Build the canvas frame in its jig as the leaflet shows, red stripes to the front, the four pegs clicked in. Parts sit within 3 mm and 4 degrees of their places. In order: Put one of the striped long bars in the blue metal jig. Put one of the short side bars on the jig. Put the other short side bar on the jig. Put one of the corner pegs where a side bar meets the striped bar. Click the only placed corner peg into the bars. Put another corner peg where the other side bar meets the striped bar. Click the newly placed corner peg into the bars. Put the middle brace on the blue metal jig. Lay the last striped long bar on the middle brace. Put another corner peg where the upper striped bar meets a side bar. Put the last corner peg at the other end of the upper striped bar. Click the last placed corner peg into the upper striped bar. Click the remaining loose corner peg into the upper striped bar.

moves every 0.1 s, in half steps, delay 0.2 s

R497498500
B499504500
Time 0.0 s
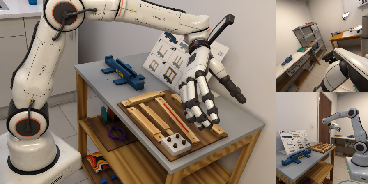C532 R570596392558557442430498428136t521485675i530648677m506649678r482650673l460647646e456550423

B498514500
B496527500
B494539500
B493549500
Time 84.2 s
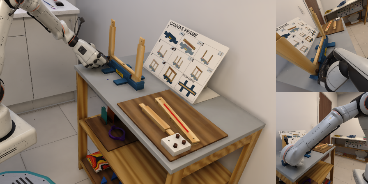C532 R471661582559556558555525420000t524558654i527573655m509562593r486559582l469558574e390560489

R546488413468482505500t500488501i498515501m500501511r500498512l500498506
R555488403461478505500t500488501m500500511
R562490395459478507500i498509501
R562488395458480505500r500501502l500500502
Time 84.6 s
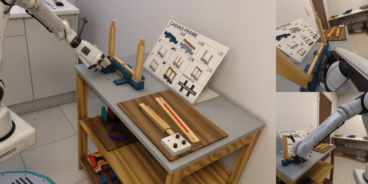C532 R478660565550570551564509424002t524550654i526584656m509562601r486557590l469557578e392553475

R562490395457480506500l501500502
R562490395457478506500t500499500l501500502
R563490396458478505500l501500502
R562490398458480502500l500500503
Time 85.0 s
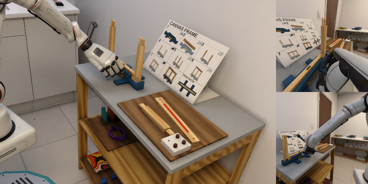C532 R492659541538586534577490437009t524545654i525589657m509562605r486557594l469556581e393549464

R562492398457480504500
R560492399457478504500l500499502
R562492398457478504500
R560492399460480504500
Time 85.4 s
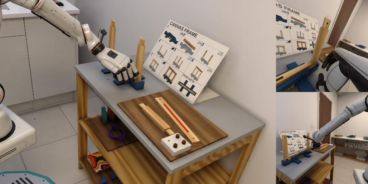C532 R503658521531594514586478454010t524544654i525589657m509562605r486557594l470556584e394548459

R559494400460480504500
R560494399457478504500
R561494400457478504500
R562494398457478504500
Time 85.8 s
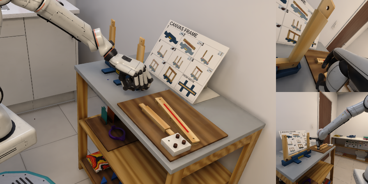C532 R519657494526595485594472481010t524544654i525589657m509562605r486557594l470555585e398548455

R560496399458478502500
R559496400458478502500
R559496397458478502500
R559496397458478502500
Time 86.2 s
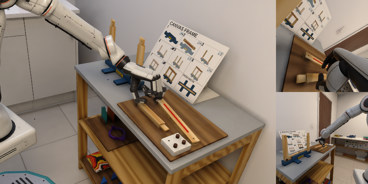C532 R532655471527588460596474507010t524544654i525589657m509562605r486557594l470555585e404550452

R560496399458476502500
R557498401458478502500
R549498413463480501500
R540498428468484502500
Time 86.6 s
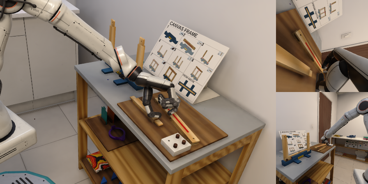C532 R546654447532573440594484531010t524544654i525589657m509562605r486557594l470555585e412552449

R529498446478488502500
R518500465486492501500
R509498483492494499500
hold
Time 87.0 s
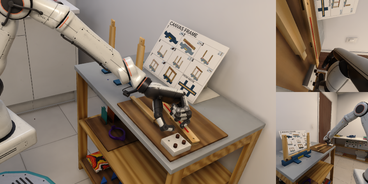C532 R554654432537561430590495543010t524544654i525589657m509562605r486557594l470555585e416554447

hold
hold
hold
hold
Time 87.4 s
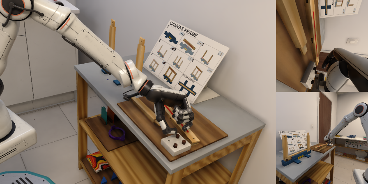C532 R555654431539559429589495545010t524544654i525589657m509562605r486557594l470555585e417554446

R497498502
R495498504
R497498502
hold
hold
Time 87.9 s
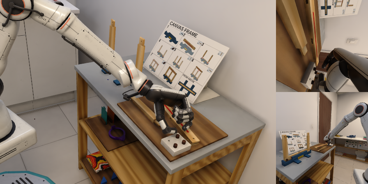C532 R555654431539559429589495545010t524544654i525589657m509562605r486557594l470555585e416554447

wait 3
R498510501
R498522501
R498528501502502499500
R499526498
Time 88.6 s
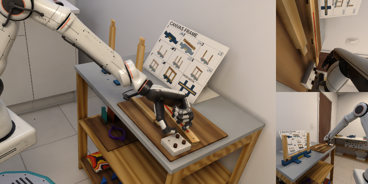C532 R555655431539559429589495545010t524544654i525589657m509562605r486557594l470555585e417555447

R499518498
R497514500
hold
hold
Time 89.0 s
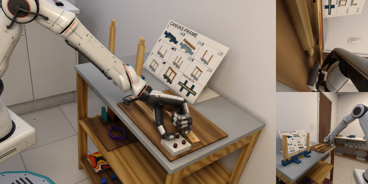C532 R555661431539559429589494544010t524544654i525589657m509562605r486557594l470555585e420556447

Rt502502501i500497500
Rt502504501i501495500
hold
Rt502504500i501495500
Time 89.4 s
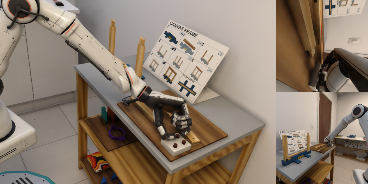C532 R555661431539559429589494544007t523546654i525587657m509562605r486557594l470555585e420556447

Ri500495500
Rt502503500i500495500
Rt501503500i500495500
Rt501500500i500498499
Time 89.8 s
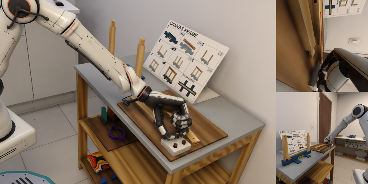C532 R555661431539559429589494545002t523549654i526582657m509562605r486557594l470555585e420556447

Rt502503498i501496497m500500498r499500498l501501498
R499504498t502506497i501494496m500499495r500500496l501501496
Rr500500496
Rt502507498i501493498m500500495r500500496l501501496
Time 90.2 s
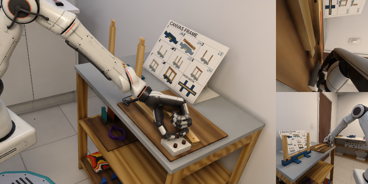C532 R555661431539559429589494545000t523549654i526580656m509562603r486557592l470556583e420556447

Rm500500495r500500496l501501497
Rr500500496l501501497
Rt502507497m500500496r500501496l500501497
R497502500t502509496i501492496m500500496r500501496l500500497
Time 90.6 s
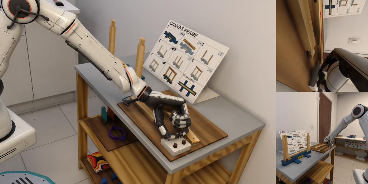C532 R555661431539559429589494545000t523550654i526580656m510561596r486557587l470557578e420556447

R497494500t503511496i502490495m500500496r499501496l500501497
R497482500m500501496r499501496l500501497
R497468500t502509497i502491496l500501497
R497462502t501506498i501494498m500502498r500502498l500501498
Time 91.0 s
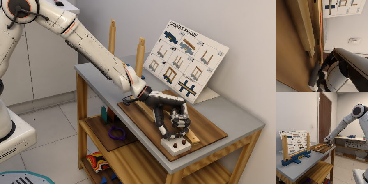C532 R555660431539559429589494545000t524551654i526579656m510562591r486558582l469558574e419556447

R492466512506502498500t501505498i501495498m500502498
R484472525513508494500r500502499
R474476544521514491500t501505498
R467476562527518486500
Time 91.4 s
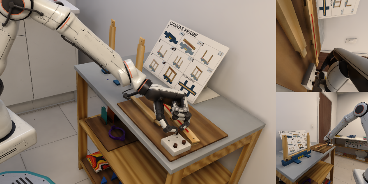C532 R553653434538562431590491542001t524550654i526580657m510564589r486560580l469559572e415554447

R457478578538522483500t501507497i501493496
R447482591545526480500t501508497i501492496
R443484596547528478500t501509496i501491495
R442488597548528480500t502510496i502490495
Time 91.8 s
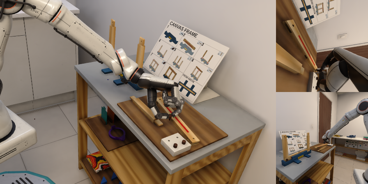C532 R544649451537574445593470521000t524550654i526580657m510564589r486561580l469559572e406550450

R442492597549528482500t502511495i502489495
R442498597549528482500
R442502597548528480500
R440508596548528480500
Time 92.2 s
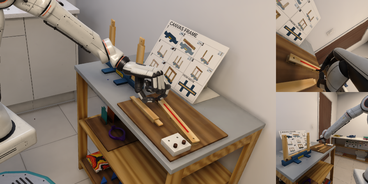C532 R532647474541585467587453487000t523550654i526579657m510564589r486561580l469559572e399549453

R442514597549528482500
R442520597548528483500
R444526593546528484500
R445532592545526482500
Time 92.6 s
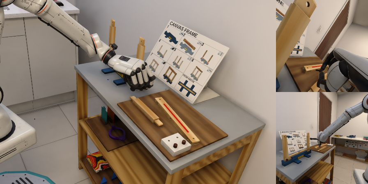C532 R519650496550586489573451452000t523550654i526579657m510564588r486561580l469559572e398549459

R450536588543524484500
R458536579537522486500
R470530562530516489500
R480526549522512493500
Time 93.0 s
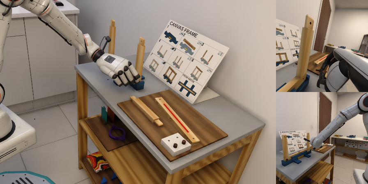C532 R509656513560580504557460428000t523550654i526579657m510564588r486561580l469559572e399552468

R491518530513508494500
R498510517
R501504507503500500500
Rt502509496i502491495
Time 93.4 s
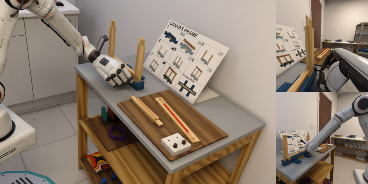C532 R506661523566575509548468419000t523550654i526579657m510564588r486561580l469559572e402556477

Rt501506498i501495497r499501499
Rt502505498i501496498
hold
Rt501505498
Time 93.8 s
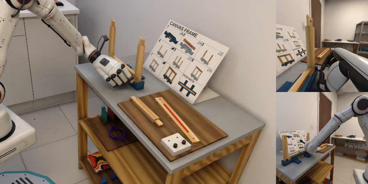C532 R506661524565575510548468418001t524550654i526580657m510564588r485561579l469560572e402557478

hold
hold
R500498497
hold
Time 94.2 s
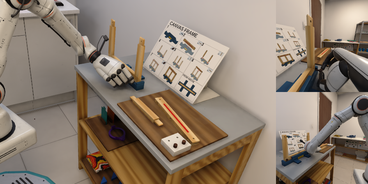C532 R506661524565575510548469418001t524550654i526580657m510564588r485561579l469560572e402557477

hold
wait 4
R507498502503504498500
R513500507503506498500
R515500509502506499500
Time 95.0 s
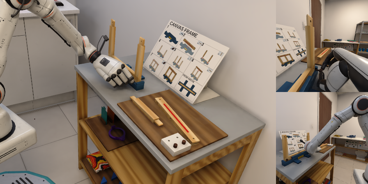C532 R506661524565575510548469418001t524550654i526580657m510564588r485561579l469560572e402557478

R512498506
R507498502
hold
hold
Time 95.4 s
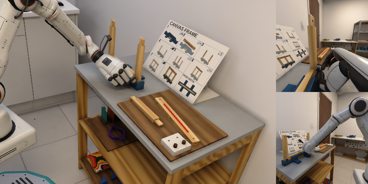C532 R509661526567574508545469416001t523550654i526580657m510564588r485561579l469560572e404559480

hold
hold
R500498500t501508497i501492496m500499501r500500501
Rt502511495i502489494
R501498502
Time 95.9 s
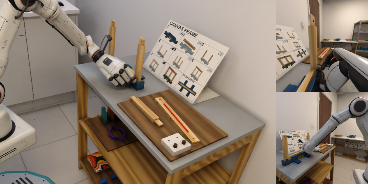C532 R510661526567574509545469416001t523550654i526580657m510564589r485561579l469560572e404559480

R503498500t502511495r500500499
R503498500i502489495m500501500
R504498502
R505498503
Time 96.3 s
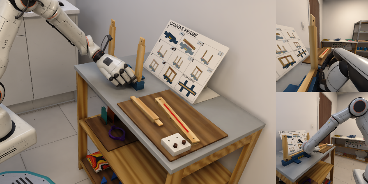C532 R510661526567574508545469416000t523551654i526579656m510563589r486561580l469559572e405559481

R507498502t503513494i502487493
R505498503t503516493i502484491
R504498502t504518492i503482490
R500498500t503515494i503485492m500500499r500501499
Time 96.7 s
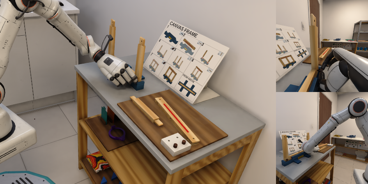C532 R511661527567574509545469416000t523551654i526579656m510564589r486561579l469559572e405560481

R496498495t504517492i504482490
Rt504520490i503480488
Rt504519491i504481489
R498498497t503515493i503485492m500500499r499501498l500501499
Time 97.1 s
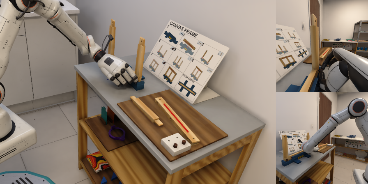C532 R511661527567574509545469416000t523551654i526579656m510564589r486561579l469559572e405559481

Rt503510496i502489495
Rr500500499
Rl501499501
hold
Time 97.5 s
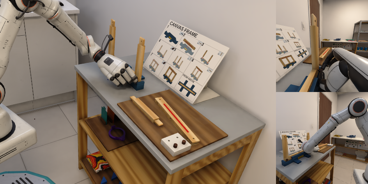C532 R511661527567574509545469416000t524551654i527579657m510564588r485562578l468560571e405559481

hold
Rm499500501r500500501
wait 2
Rt501505498i500494497
Rt501500500i500499500m501500499r500500499
Rt500499500i500501500
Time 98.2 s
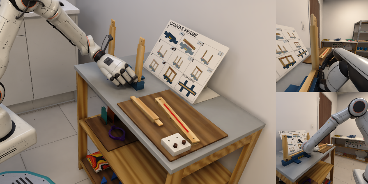C532 R511661526567574509545469416000t524551654i527579657m509564588r486561579l469559572e405559481

Rt500499500i500502500
Rt500498499i500502499
Rt500498499i500503499
Rt500495500i499506500m499498507r500500504l501498504
Rt501497501i499505500m499499508r500498505
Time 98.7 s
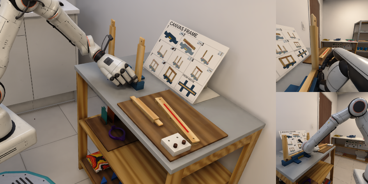C532 R511661527567574509545469416004t524548654i527582657m510564588r486561579l469559572e405559481

Rt501500501m499499508r500497510l501497508
Rm500500509r499499506l500499505
Ri499500500m500500508r499500505l500499504
Rm500499507r500500503l500500502
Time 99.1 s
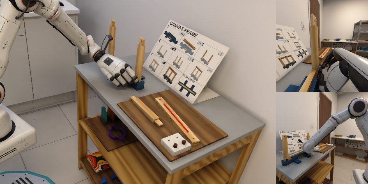C532 R511661526567574509545469416008t524545655i526587657m509563596r486558587l469556578e405559481

R496498495m500500503r500500503l501500502
R490498490m500500502r500500503l501500502
R486500488505496496500t500501499i500498499r500498503l501499503
R488502492514490489500t500504498i501495498m500500499r500499500l501500501
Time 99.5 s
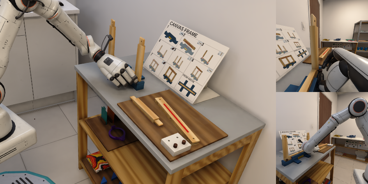C532 R510661526567574509545469416007t525546655i525588657m509562604r486559591l469556582e404559480

R492500493520486487500t500505500i501495500m500500501r500499501l501500502
R492502493523486487500i501496501
R494500492523486487500i500496501l500500501
R497500492522486485500t500502500i500495500
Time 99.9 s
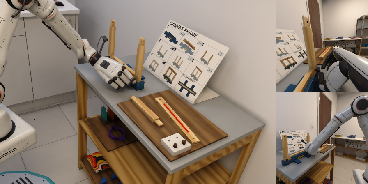C532 R508661525571567522550475417001t525550654i526584656m509562604r486557593l470556584e402556476

R502500499517488489500t500503500i500494500
R505500503509494495500t500504500i501494500
R509500505t500504500i501495499
R513498507t500503498i501495497
